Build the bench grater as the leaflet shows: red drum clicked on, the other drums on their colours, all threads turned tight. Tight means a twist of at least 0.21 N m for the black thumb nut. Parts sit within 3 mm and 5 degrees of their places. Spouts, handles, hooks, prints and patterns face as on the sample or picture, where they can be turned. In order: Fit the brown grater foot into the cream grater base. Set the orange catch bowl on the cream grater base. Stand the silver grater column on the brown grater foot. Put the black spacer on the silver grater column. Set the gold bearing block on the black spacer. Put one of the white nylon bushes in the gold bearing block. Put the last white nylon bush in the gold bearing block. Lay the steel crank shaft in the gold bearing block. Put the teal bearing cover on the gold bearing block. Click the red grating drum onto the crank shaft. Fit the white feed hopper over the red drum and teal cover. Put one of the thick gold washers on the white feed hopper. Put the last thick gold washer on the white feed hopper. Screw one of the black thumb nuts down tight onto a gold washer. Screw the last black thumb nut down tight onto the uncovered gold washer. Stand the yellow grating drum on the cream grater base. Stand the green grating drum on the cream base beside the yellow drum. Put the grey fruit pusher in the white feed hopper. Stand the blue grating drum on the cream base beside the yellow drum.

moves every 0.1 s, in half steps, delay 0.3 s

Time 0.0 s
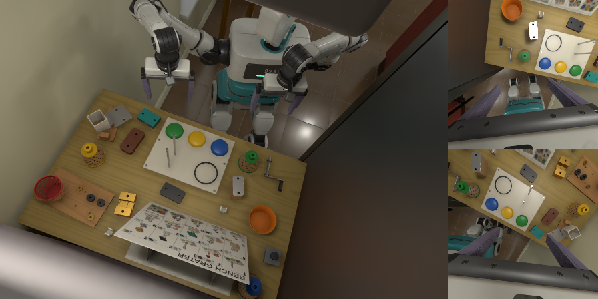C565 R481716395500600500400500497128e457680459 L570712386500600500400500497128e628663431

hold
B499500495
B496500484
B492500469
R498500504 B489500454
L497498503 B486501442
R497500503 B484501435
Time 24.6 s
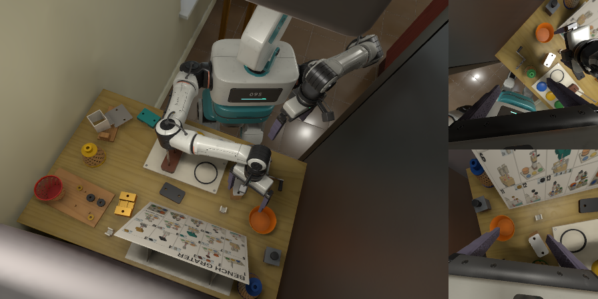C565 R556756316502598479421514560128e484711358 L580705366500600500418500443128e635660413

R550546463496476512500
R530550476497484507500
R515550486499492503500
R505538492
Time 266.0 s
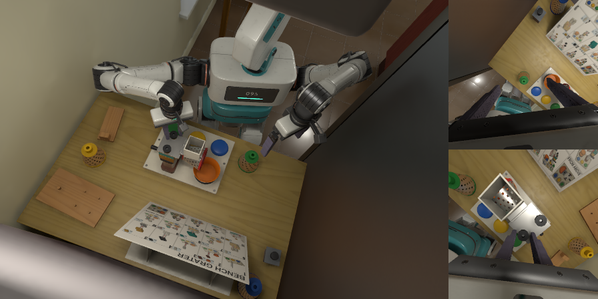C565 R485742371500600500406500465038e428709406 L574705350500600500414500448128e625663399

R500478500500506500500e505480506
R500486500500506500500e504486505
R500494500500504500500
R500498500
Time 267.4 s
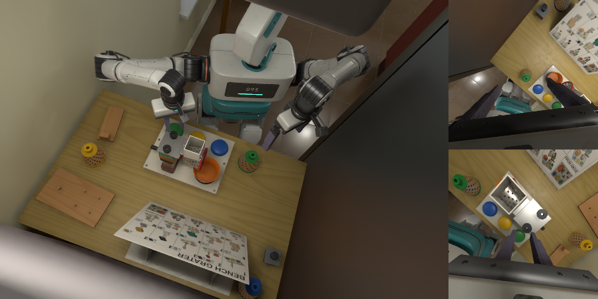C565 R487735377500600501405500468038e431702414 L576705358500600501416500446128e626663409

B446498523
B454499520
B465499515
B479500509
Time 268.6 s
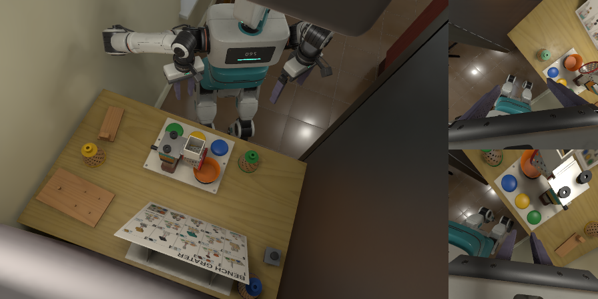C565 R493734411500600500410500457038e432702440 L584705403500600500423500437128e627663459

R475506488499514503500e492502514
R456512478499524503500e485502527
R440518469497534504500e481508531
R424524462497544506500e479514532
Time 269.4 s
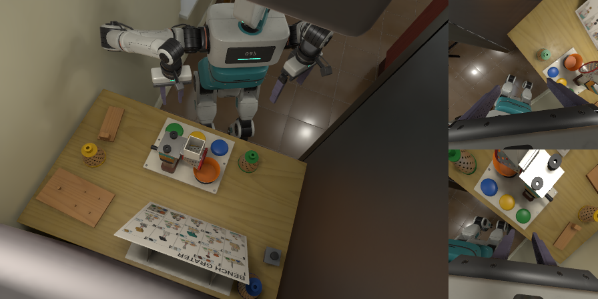C565 R479738404497600499402497483048e428704447 L584705403500600500423500437128e627663459

R409526454493552508500
R410526453491552509500
R408528453491552509500
R408526453490552508500
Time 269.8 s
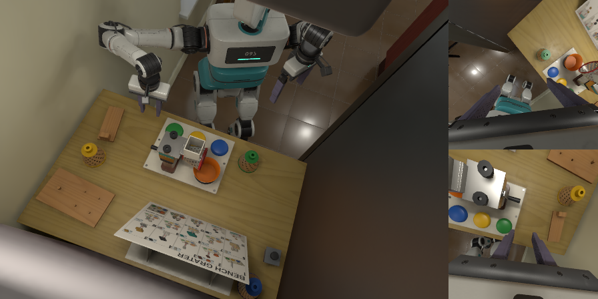C565 R459745394492600498403492523048e425708451 L584705403500600500423500437128e627663459

R410526452488552507500
R410528452489552508500
R410528453489552508500
R410526452486552508500
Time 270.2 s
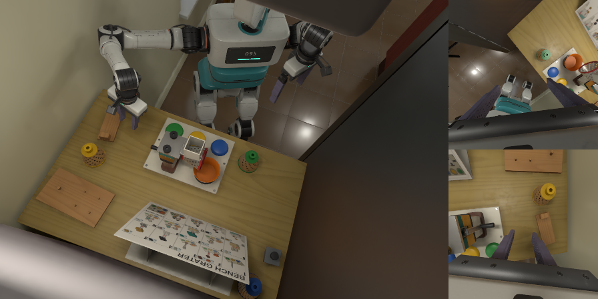C565 R439750384486599498420490560048e424712451 L584705403500600500423500437128e627663459

R410524452485550506500
R420522457488546507500
R432518464488538507500
R452512471489526506500
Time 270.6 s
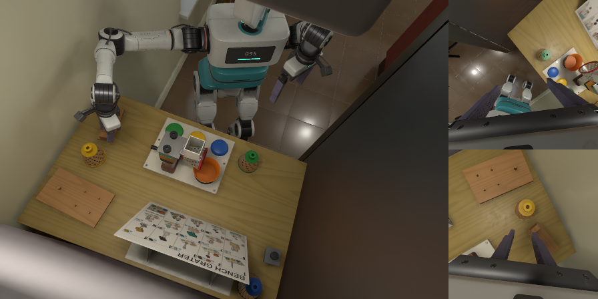C565 R419757374480598497451493587048e425713448 L584705403500600500423500437128e627663459

R472508481493516504500
R488502491496508502500
R495500496
hold
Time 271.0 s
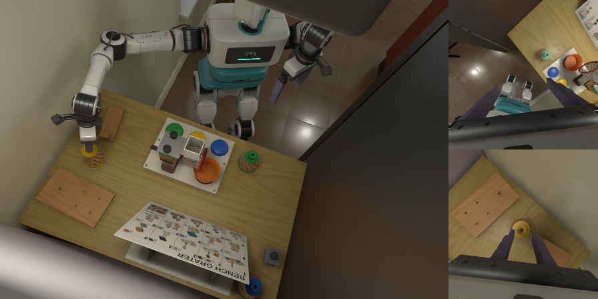C565 R404761367476597496478499597048e427711443 L584705403500600500423500437128e627663459

hold
R502500499
hold
hold
hold
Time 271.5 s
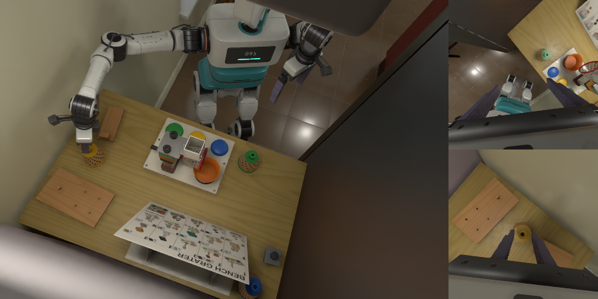C565 R402761366475597495481500598048e428711442 L584705403500600500423500437128e627663459

R500504500
R500510500
R499522498
R499532498
R500536500e492526507
R500532500
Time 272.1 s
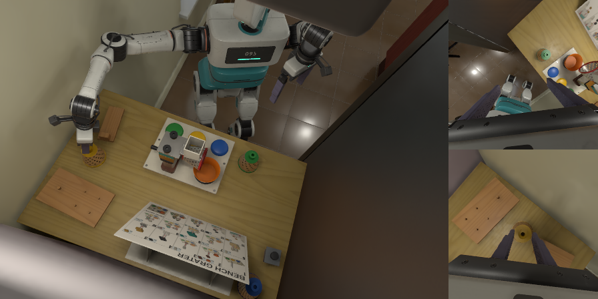C565 R403762366475597495481500598048e428712442 L584705403500600500423500437128e627663459

R498522501
R500512500
hold
hold
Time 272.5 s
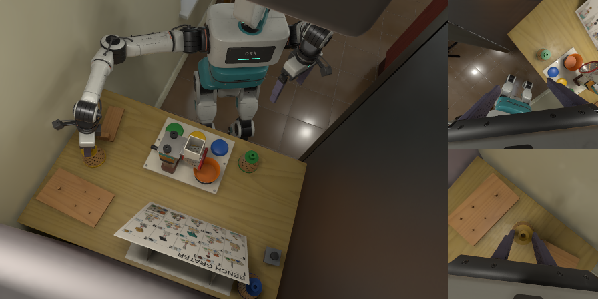C565 R402770365475597495481500598048e427716443 L584705403500600500423500437128e627663459

R500500500500500500468
hold
hold
hold
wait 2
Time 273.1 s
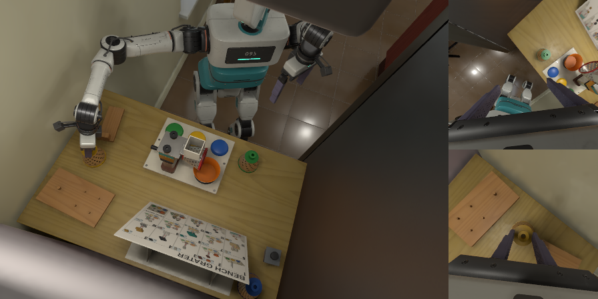C565 R402771365475597495481500598048e426716443 L584705403500600500423500437128e627663459

hold
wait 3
R503488501
R505472502
R513450502
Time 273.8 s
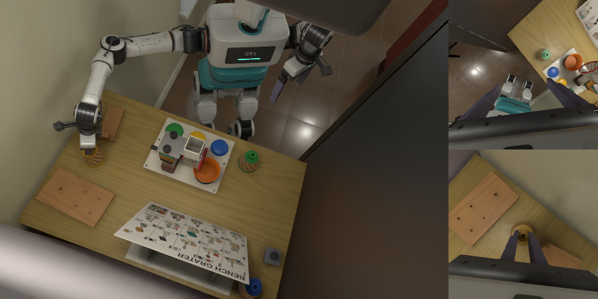C565 R402771365475597495481500598026e426716443 L584705403500600500423500437128e627663459

R523434505
R540426510
R556428515
R573432517
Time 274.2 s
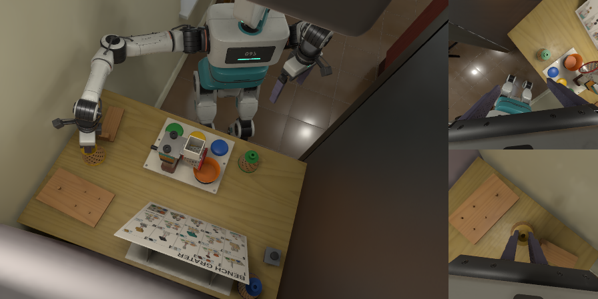C565 R404765366475597495481500598026e427715443 L584705403500600500423500437128e627663459

R584438520
R589442522e511472499
R589442522e514466497
R589442522e520452498
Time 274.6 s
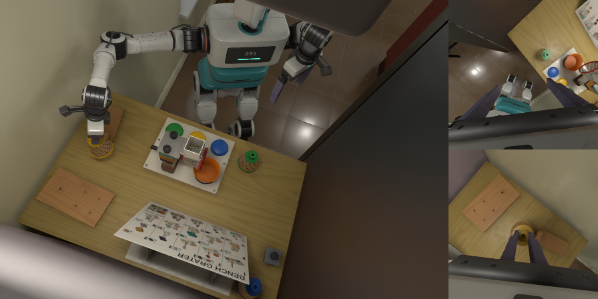C565 R416749369474596495481500598026e428710443 L584705403500600500423500437128e627663459

R589442522e527438503
R590442523e532432505
R589442522e538432507
R589442522e543434504
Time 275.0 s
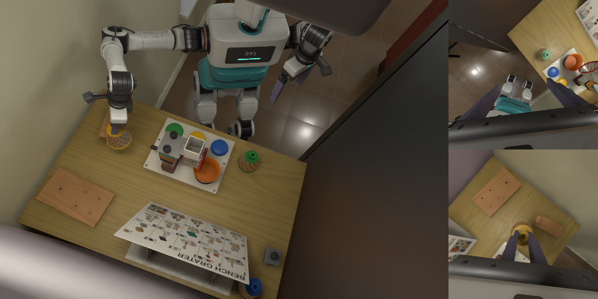C565 R435736373474596495481500598026e431702442 L583705403500600500423500437128e627663459

R589442522e548438504
R589444522e552440503
R591446521e557442503
R594450521499500498500e559446504
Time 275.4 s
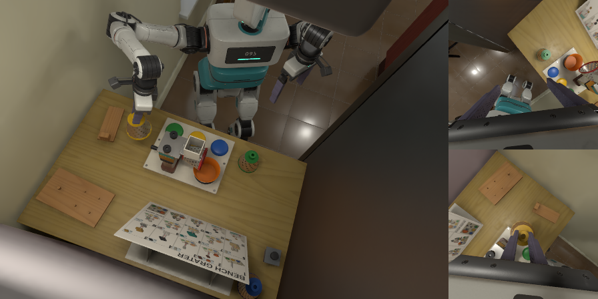C565 R455723378474596495481500598026e440687443 L584705403500600500423500437128e627663459

R594456521e560452506
R589476522e551464502
R582502521e538478495
R570538516e521492493
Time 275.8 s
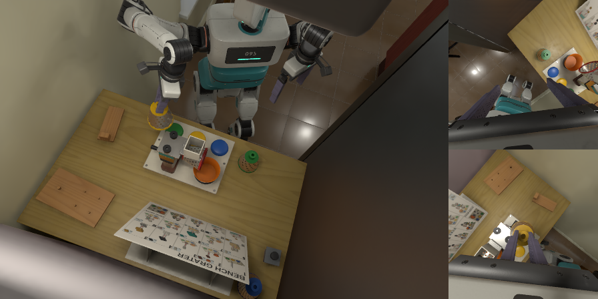C565 R475711383474596495481500598026e452674444 L584705403500600500423500437128e627663459

R557566512e505504488
R542586511e487524473
R533596507
R528602505
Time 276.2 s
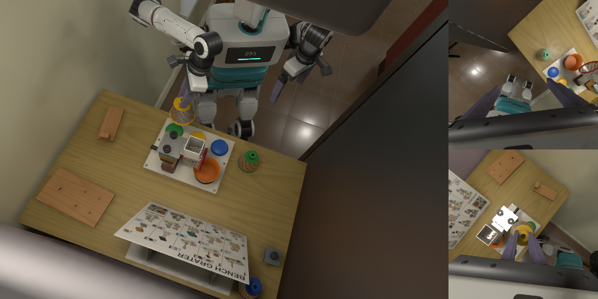C565 R494712388474596494481501598026e461669443 L584705403500600500423500437128e627663459

R523602505
R522600506e490534465
R521596505e495534462
R518582504
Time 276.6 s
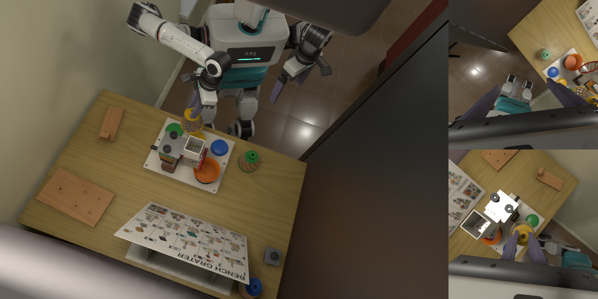C565 R502732389474596494481501598026e459674438 L584705403500600500423500437128e627663459

R514564504
R508542502
R503526501
R500514500
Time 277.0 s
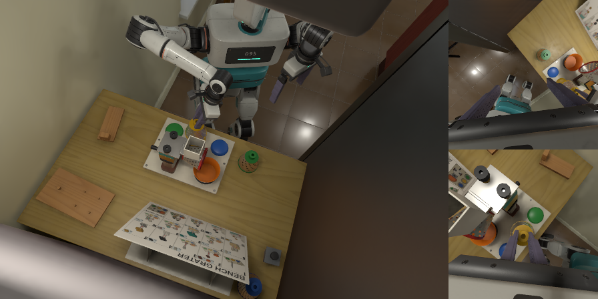C565 R506753390474597495481501598026e458680430 L583705403500600500423500437128e627663459

R500506500
hold
hold
hold
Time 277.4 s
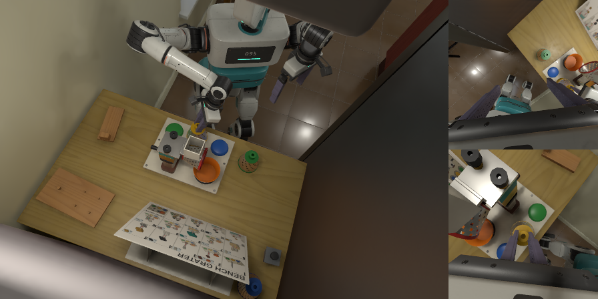C565 R507760391475597495481501598026e458682428 L584705403500600500423500437128e627663459

hold
hold
hold
R499500498
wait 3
R500502500
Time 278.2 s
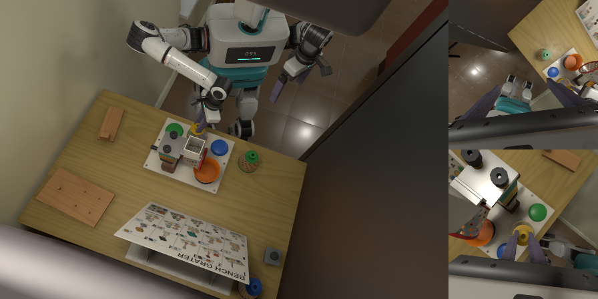C565 R507761391475597494481501598026e458682428 L584705403500600500423500437128e627663459

R502506499
R502512499
R500516500502500499500
R500520500e493520488
R500522500e491524484
R500520500
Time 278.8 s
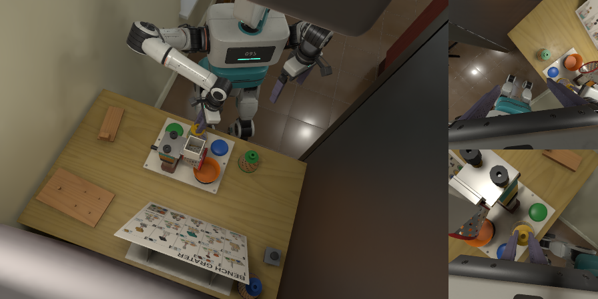C565 R508762390475597494481501598026e459682427 L584705403500600500423500437128e627663459

R501516502
R500512500
R500506500
R500502500
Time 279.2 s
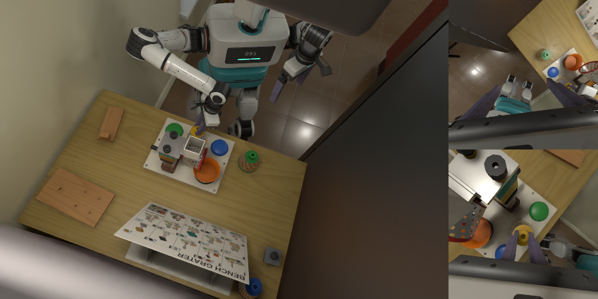C565 R508766390475597495481500598026e457686425 L583705403500600500423500437128e627663459

hold
hold
hold
R500502500500500500512
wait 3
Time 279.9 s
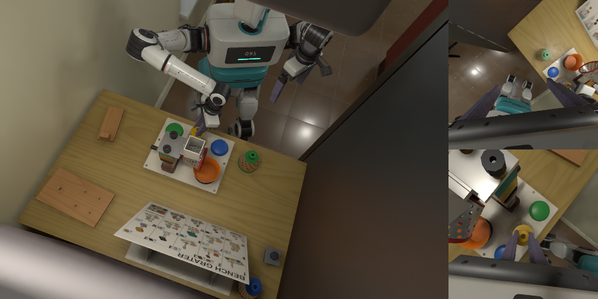C565 R508768390475597495481500598026e458687424 L584705403500600500423500437128e627663459

R500500500
hold
hold
R500496500
R500488500
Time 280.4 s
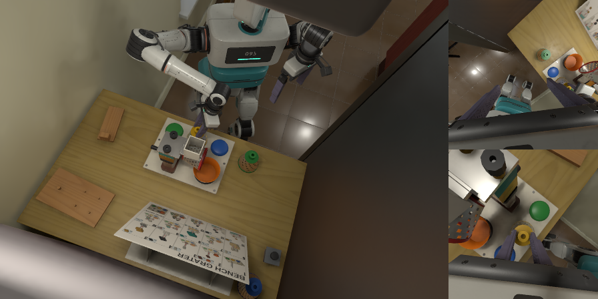C565 R508768390475597495481500598038e458687424 L584705403500600500423500437128e627663459

R500478500
R502470499
R512468493501500497500
R528470489500500496511
R552480478501500493500
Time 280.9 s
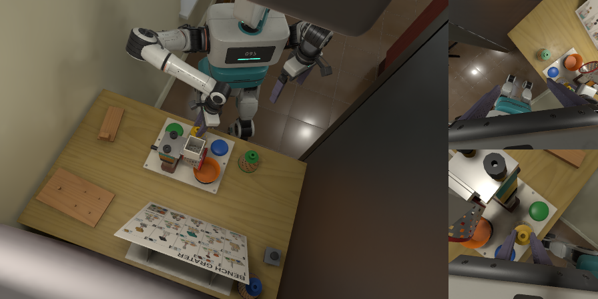C565 R508766391475597495481500598038e457686425 L584705403500600500423500437128e627663459

R572490469502500492500
R589498463501500490500e569496467
R600504461502500487500e575502466
R603508459502498487500e575510466
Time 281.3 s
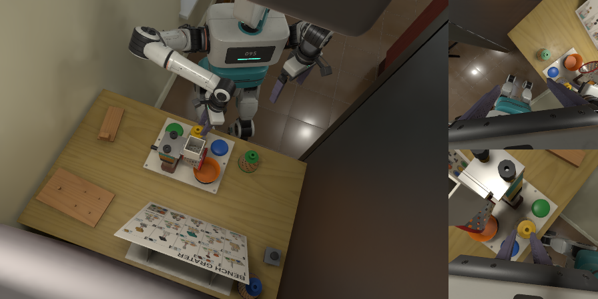C565 R514759388478598495481500598038e461684424 L583705403500600500423500437128e627663459

R602508458501500486500e576518468
R602506458501500486500e575522470
R600506459501500486500e577524474
R592506461499500487500
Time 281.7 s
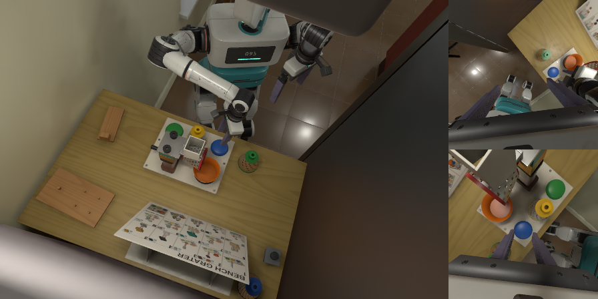C565 R535760380486599498481499598049e478685416 L584705403500600500423500437128e627663459

R579506466499500489500
R555504476500500491500
R533502486
R514500492
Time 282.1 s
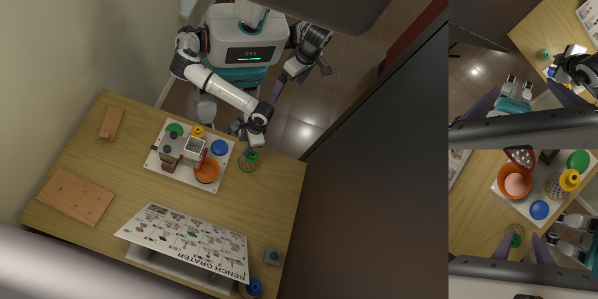C565 R557761371496600500481499598049e495690410 L584705403500600500423500437128e627663459

R504500495
hold
hold
hold
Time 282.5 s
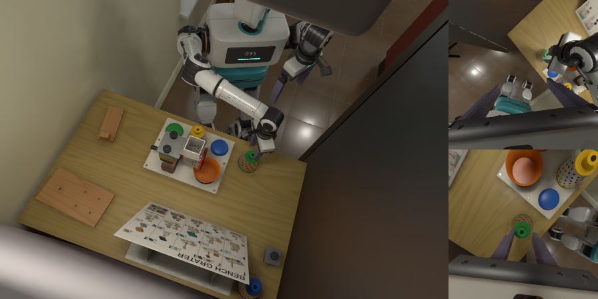C565 R566762367500600500481500598049e503694409 L584705403500600500423500437128e627663459

R500504500
R501510497
R501522497
R503532496499500498500
R501536497
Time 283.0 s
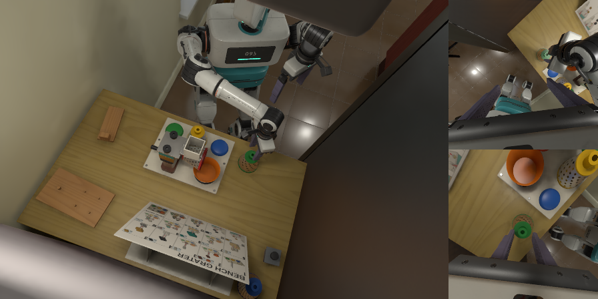C565 R566762367500600500481500598049e503694408 L584705403500600500423500437128e627663459

R499534498
R500524500
R501512502
R501506502
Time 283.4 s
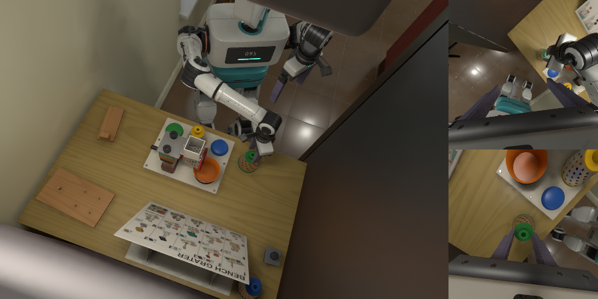C565 R566768366501600499481501598049e502696407 L584705403500600500423500437128e627663459

hold
hold
R500500500500498500468
hold
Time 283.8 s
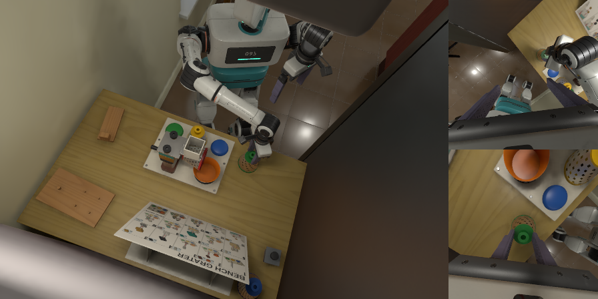C565 R566772366501600499481501598049e502698406 L584705403500600500423500437128e627663459

hold
hold
hold
hold
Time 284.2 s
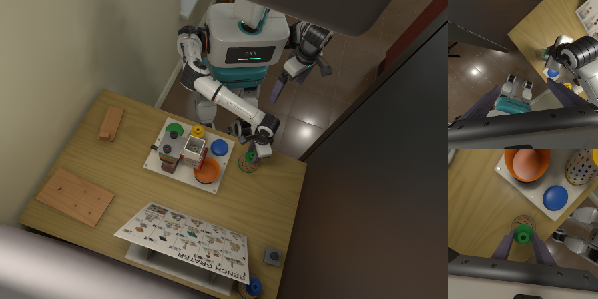C565 R566772366501600499480501598049e502698406 L584705403500600500423500437128e627663459

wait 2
R496488502
R490476503
R475460509
R460446518
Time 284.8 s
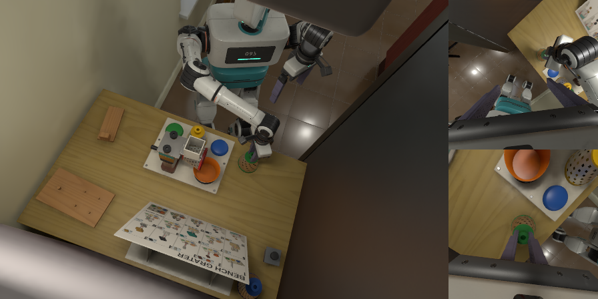C565 R566772366501600499480501598026e502698406 L584705403500600500423500437128e627663459

R442438523e444458522
R427438529
R420440533503502501500
R416444535
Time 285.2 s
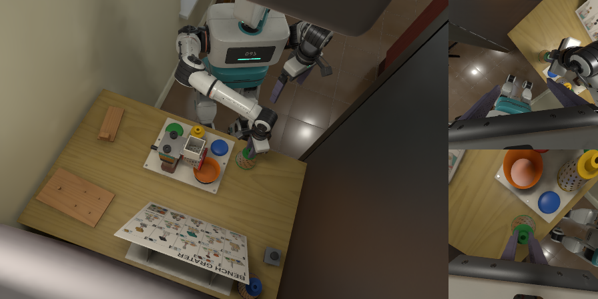C565 R561764368501600499480501598026e496693408 L584705403500600500423500437128e627663459

R415448536
R411452537
R408458537e422490545
R407468538e423496547
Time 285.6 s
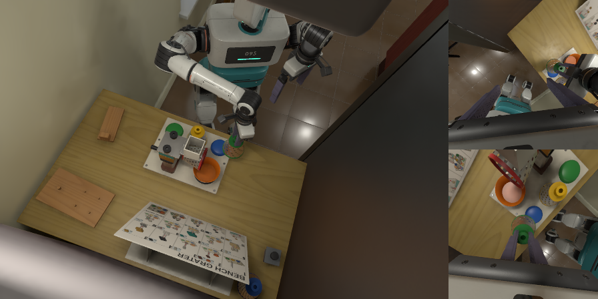C565 R544751375501600499481501598026e479686415 L584705403500600500423500437128e627663459

R403480540e420510546
R400490539e419520547
R399498540
R398502542
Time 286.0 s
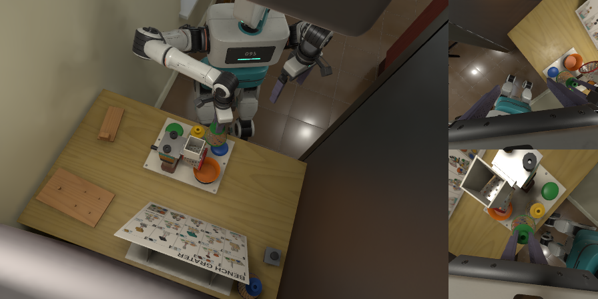C565 R524741384501600499481501598026e460684425 L584705403500600500423500437128e627663459

R403514540502500504500
R412528535
R429550528
R445564521e457556533
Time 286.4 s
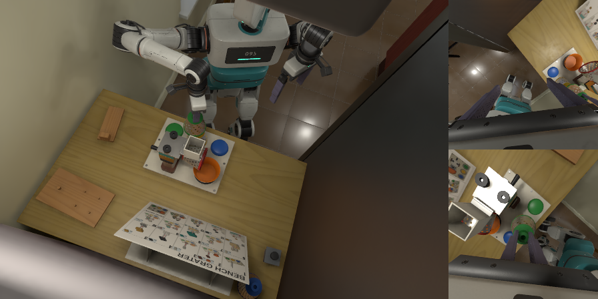C565 R502740392501600499481501598026e442691436 L584705403500600500423500437128e627663459

R465566515e471544525
R482558508e481534515
R492542502e489522506
R496526502e495512503
